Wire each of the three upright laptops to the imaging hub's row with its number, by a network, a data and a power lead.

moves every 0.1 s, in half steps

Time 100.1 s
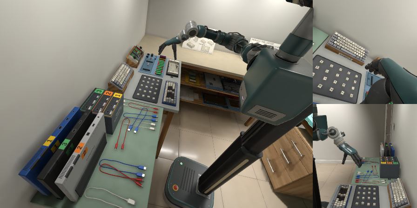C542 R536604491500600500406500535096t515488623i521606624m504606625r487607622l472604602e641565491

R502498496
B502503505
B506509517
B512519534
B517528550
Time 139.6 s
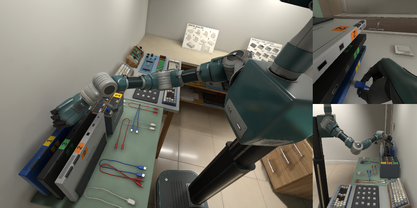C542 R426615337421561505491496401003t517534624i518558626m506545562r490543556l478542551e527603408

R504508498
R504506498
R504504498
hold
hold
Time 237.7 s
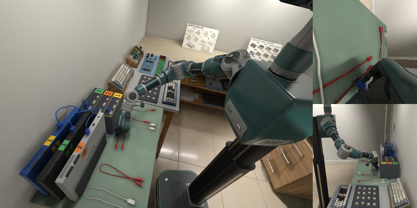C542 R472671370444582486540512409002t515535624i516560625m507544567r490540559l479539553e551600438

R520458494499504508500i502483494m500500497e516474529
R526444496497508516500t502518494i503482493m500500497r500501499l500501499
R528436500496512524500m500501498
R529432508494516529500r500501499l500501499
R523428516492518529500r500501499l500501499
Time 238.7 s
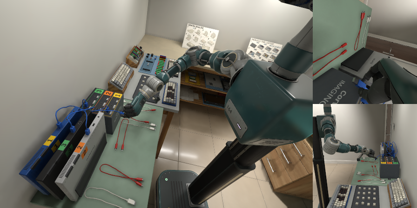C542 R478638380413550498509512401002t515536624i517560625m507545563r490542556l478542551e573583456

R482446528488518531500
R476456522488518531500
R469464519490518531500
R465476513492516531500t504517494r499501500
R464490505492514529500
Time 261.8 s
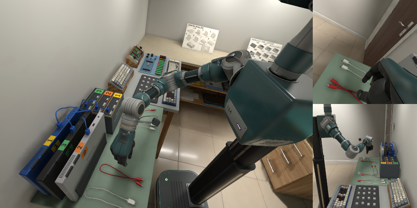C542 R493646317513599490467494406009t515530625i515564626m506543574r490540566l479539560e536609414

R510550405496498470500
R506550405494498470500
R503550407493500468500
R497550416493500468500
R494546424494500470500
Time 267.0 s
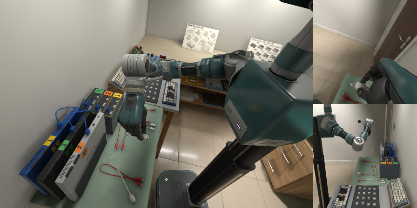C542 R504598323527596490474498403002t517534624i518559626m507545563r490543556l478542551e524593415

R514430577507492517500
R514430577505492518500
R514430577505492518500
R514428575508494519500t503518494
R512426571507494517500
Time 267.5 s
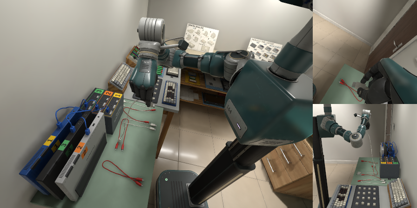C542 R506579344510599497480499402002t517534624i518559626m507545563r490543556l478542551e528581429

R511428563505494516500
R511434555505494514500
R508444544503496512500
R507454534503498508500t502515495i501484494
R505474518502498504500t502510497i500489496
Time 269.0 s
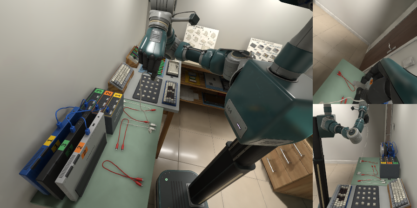C542 R508564357500600500484500401003t519534624i516559625m507545562r490543556l478542551e531570437

hold
hold
hold
hold
hold
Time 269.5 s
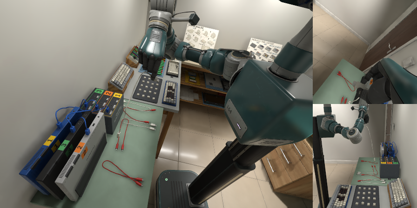C542 R508564357500600500484500401004t518533625i516559625m507545562r490543556l478542551e531570437

hold
hold
hold
hold
hold
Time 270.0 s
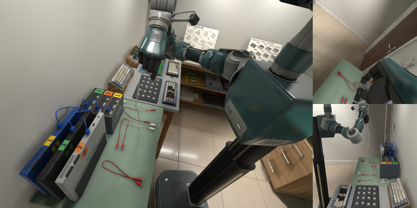C542 R508564357500600500484500401004t518533625i516559625m507545562r490543556l478542551e531570437

hold
hold
Rt498509498i501491498
hold
hold
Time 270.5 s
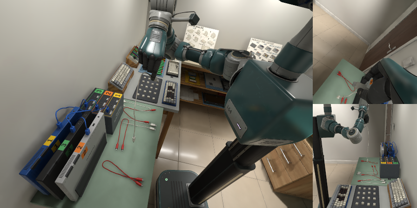C542 R508564357500600500484500401003t516534625i516559626m507545562r490543556l478542551e531570437

hold
Rt501509497
hold
hold
hold
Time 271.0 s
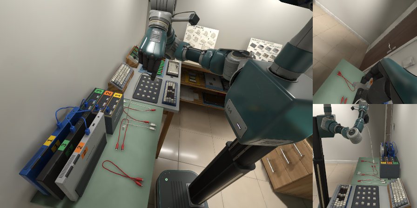C542 R508564357500600500484500401003t516534624i516559626m507545562r490543556l478542551e531570437

hold
hold
hold
hold
R506520500498498498500
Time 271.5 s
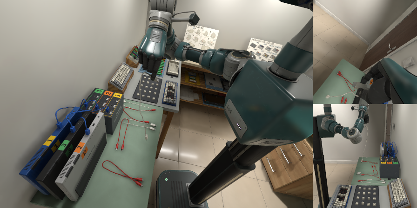C542 R508564357500600500485500401003t516534624i516559626m507545562r490543556l478542551e531570437

R510544499496498496500
R518566501494496495500
R524580502494494495500
R523592506492492499500
R513600511492490503500
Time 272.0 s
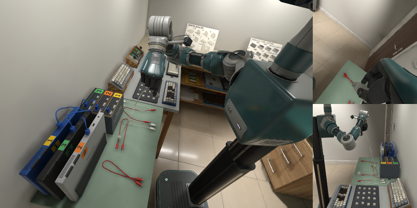C542 R512584359503600494490494401003t516534624i516559626m507545562r490543556l478542551e542581443

R496600520495490512500
R476592528498494524500
R461576533499496532500i502489496
R453560534501498536500
R449546534503502538500t501508498i501491497
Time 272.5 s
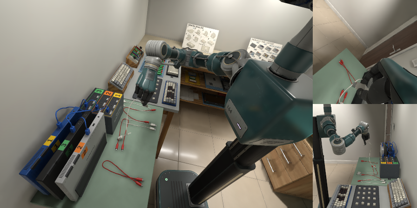C542 R502605367480598493496492400004t516533625i516558625m507545562r490543556l478542551e560586450

R450536532505502540500t502511497i502490497
R450530530505502540500t501510497i501491497
R450528528505504538500t501512496i502489496
R452526528503504538500t500510497i501490496
R452522528505504538500
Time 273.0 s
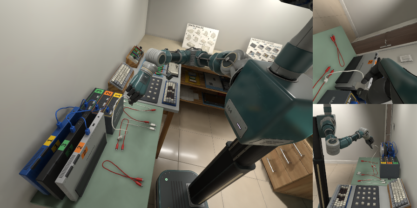C542 R487613376448585497496494400003t517533624i516559625m507545562r490543556l478542551e570586454

R454522528505504538500t501511497i502488496
R452522526505504538500t500509498i501491498
R454522526505504538500
R454520524507504538500
R456522524507504536500
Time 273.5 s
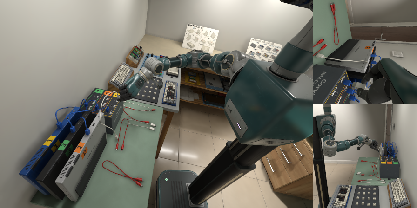C542 R473618384423563504494498400003t517533625i516559626m507545562r490543556l478542551e575588454

R457522520505504534500t501510497i502490496
R461522517504504528500t501509497
R465520513506502522500i501491497
R480512506503502512500
R494504500
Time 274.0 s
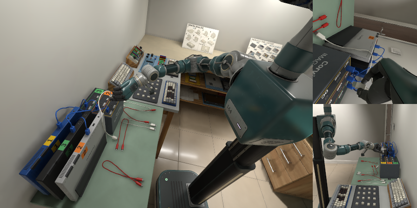C542 R464622388412548508491500400003t517534624i516559626m507545562r490543556l478542551e576594451

hold
R504498498
R504500498
R502510498502502498500
R500522500502506496500
R500528500500506496500
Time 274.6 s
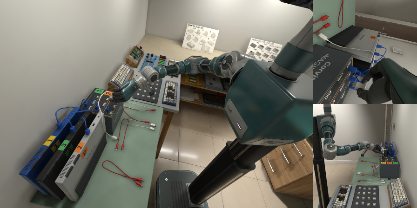C542 R464625388413549509489501401003t517534624i516559626m507545562r490543556l478542551e576596450

R502526500500506496500
R502520498
R502516496502502498500
R502512496
R504508498500502500500
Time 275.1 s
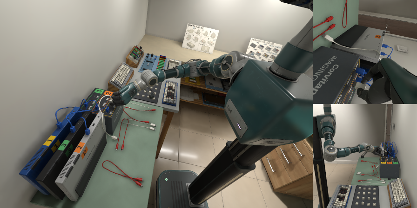C542 R464630388415551512487501401003t517534624i516559626m507545562r490543556l478542551e577600448

hold
R504500498
hold
hold
R500500498
R500502498
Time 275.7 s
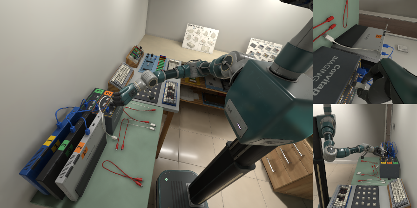C542 R464631389415551513486501401003t517534624i516559626m507545562r490543556l478542551e577600448

R500504498
R502504498
R502504496
R504506496
R502506498
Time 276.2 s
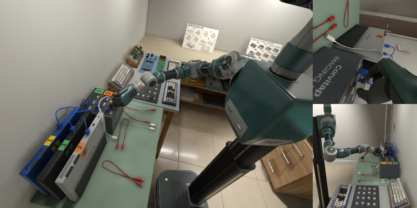C542 R463633389415551513486501401003t517534624i516559626m507545562r490543556l478542551e577601447

R502508498
R502506498
Rt501510497i502488496
Rt501512497i502487495
Rt502514496i503485494
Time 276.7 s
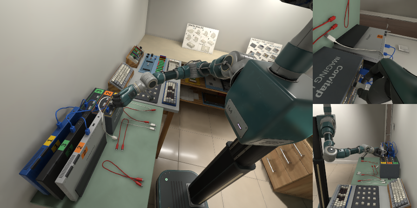C542 R463633388415551512486501401003t516533625i516558625m507545562r490543556l478542551e577601447

R502502498500500496500t503516495i503484494
R500500498499500486500
R498500500496500472500t502515495i502486495
R496500500495500466500t502514496
R498500500495502464500i502487495
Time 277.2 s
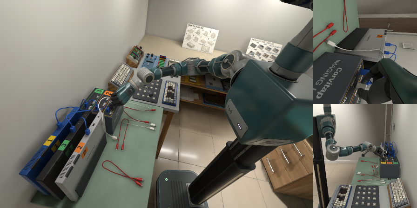C542 R463633389425566511486500401003t516534625i516558625m507545562r490543556l478542551e572598448

R498498498495502464500t503513496
R498500500495502462500
R498500500495500462500t503512496i502488496
R498498498495500466500
R500498498496500480500
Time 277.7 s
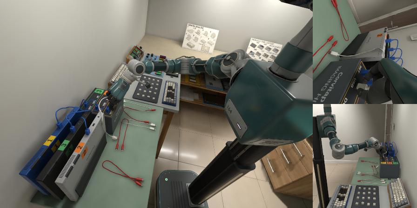C542 R463633389449586508485500401003t517533624i516558625m507545562r490543556l478542551e562597446

R502500498499500492500
hold
hold
R502502498500502500500t502515495i502485494m500500501
R502506500498502500500t504525490i505476489r500499501l500499501
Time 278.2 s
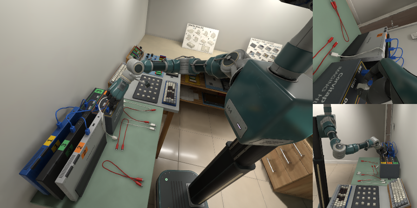C542 R463633389450586508484500401003t517534624i516558625m507545563r490543556l478542551e560597445

R502510500498506500500t504533485i506469484
R500514500498508500500t505533485
R498518502496506500500r500501499l501501499
R495520506494502500500i506469483
R497518508488498501500m500500499
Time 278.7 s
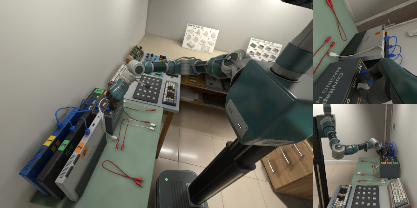C542 R462635389449586505481494402002t516535624i516558625m507545563r490543556l478542551e562598445

R499518508488496501500
R500518506496502500500
R500518500508510499500
R500520496514514497500
R496518496514512495500
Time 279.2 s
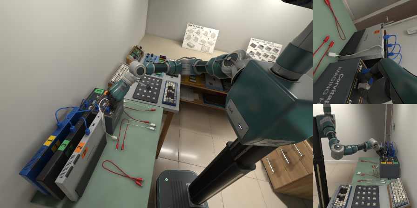C542 R463635389449586508476495403001t515535624i516559625m507545562r490543556l479542551e563598445

R494516502506502498500
R495516506496492500500
R496510506496488500500
R498504502502490498500t507531486
hold
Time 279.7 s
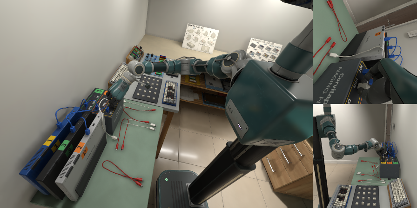C542 R463635389450586505482495402001t516535624i516558625m507545562r490543556l479542551e562597445

R498506500502498500500
hold
hold
R500500500t505524491i504475489
R502496498t502508497i501491497
R506488498t500499500i500501500
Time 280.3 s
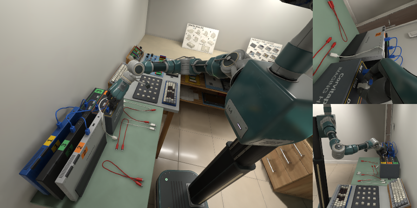C542 R463635389450586505483496402002t517535624i516559625m507545562r490543556l479542551e562597446

R514476497t500499500i500501500
R524460496t500499500i500501500
R531456491t500498500i500501500
R542474473504494496500t500496500i500503500m500500502r500499501l500499501
R550504450507488491500t499496500i499503500r500499502
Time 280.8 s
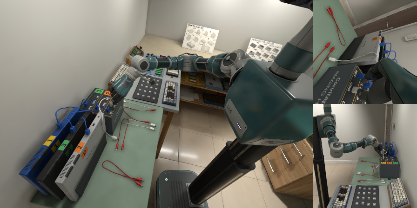C542 R469627387450587505484497401007t516531624i516562626m507545563r490543556l478542551e564593449

R545540434509484489500m500500505r500498506l501498505
R534566429509482489500i499501500m500497506r500499504l500499503
R520580428511480489500m500499507r500499507l500498506
R510586431513480491500l500499504
R501588436512482495500m500501504r500499503l501499504
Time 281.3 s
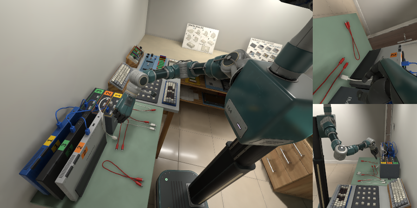C542 R476644369458590507500507400010t516529624i515564626m507543571r490541564l478539558e558602440

R493586444510486497500r500500502
R491576463508490499500m499500502
R492562479504494502500
R495536492
hold
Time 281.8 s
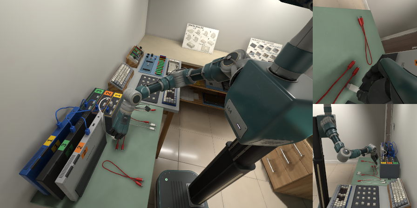C542 R474662361458590508509513401010t516529624i515564626m506543574r490541566l479539560e553610430

hold
hold
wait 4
R492508501498500500500
R486518503494500500500
R486522503492500501500
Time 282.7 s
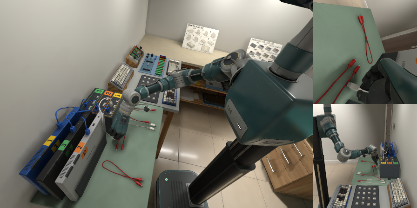C542 R472664362458590506508511401010t516529624i515564626m506543574r490541566l479539560e553611430

R490522503492500501500
R494520500494500502500
R498518500496500502500
R500516498498500500500
R502512498
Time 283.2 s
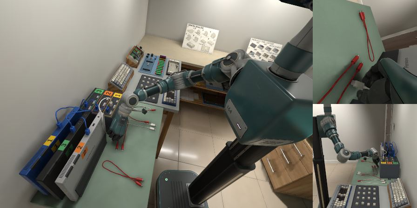C542 R470669362457590502508506401010t516529624i515564626m506543574r490541566l479539560e554613428

R502506498
hold
hold
R502500498t499502500i500497500
Rt499504500i500494500
hold
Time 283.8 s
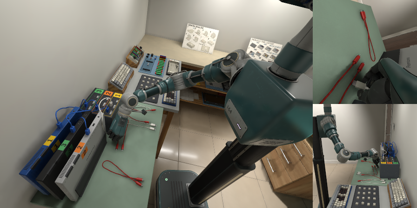C542 R470671362457590502508506401006t515531624i515561626m506543574r490541566l479539560e554613428

R502500498t500504500i501494500
Rt501500500i500497499
Rt501505499i501494498m500500499r500500499l500501499
Rt501509497i502490496m501500497r500500497l500500498
Rt501512496i502489496l501500497
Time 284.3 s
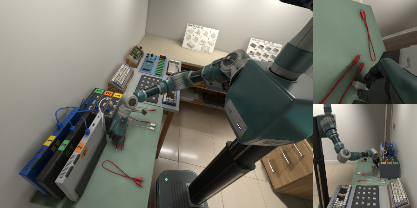C542 R470671362457590502508506401004t515532624i516558625m506543572r490541564l479539558e554613428

R502496498t501514496i502488496m500500497r500500497l501500497
R506482498t501517494i502484494m500500497r500500497
R510466495500500502500i503483493m500500497l500500497
R515452493500500504500t502518494i503482493m500500497r499500497
R521440490502500504500m500500497l500500498
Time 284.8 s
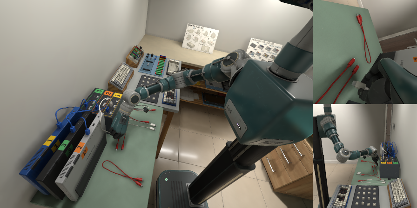C542 R472663361456590502508506401002t515533624i516558625m507544568r490540560l479539554e555611430

R525424486503500508500m500500497r500501497l500501498
R525410482501502510500m500500497
R523402482501502510500
R517396483501504512500m500501498r499501498l500501499
R509394483499504516500
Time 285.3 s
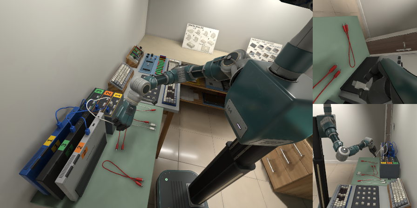C542 R477638357447585504505508400003t515534624i516558625m507544564r490542557l479541552e555606436

R501396484497504516500
R491398487497504518500m500501499r500501499l500501499
R481398488498504520500
R471402486498506522500
R461406487498506522500
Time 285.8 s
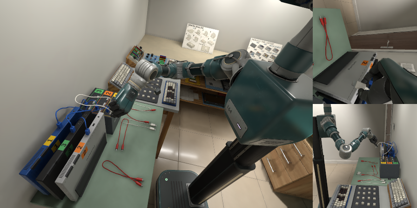C542 R471612354433574505499506400003t515534624i516558625m507546563r490543556l478542551e549601436

R447414488496506524500
R435424487496506526500
R423436488496508528500
R417450487496508530500
R408468483496506530500
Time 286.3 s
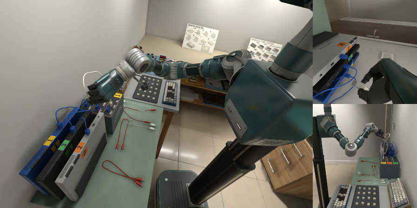C542 R451594352418556507492502400003t515534624i516558625m507546563r490543556l478542551e539599429

R404486482498506530500
R408508481500506528500
R420530480502504526500
R443546485502502520500
R467550491501500512500
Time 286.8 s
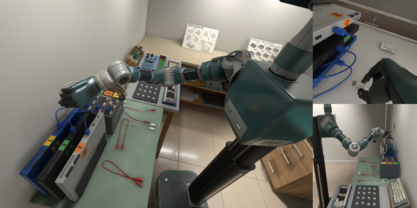C542 R430599348408538511488500401003t515534624i516558625m507546563r490543556l478542551e534604418

R490534495
R500512496
hold
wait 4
R504500498
hold
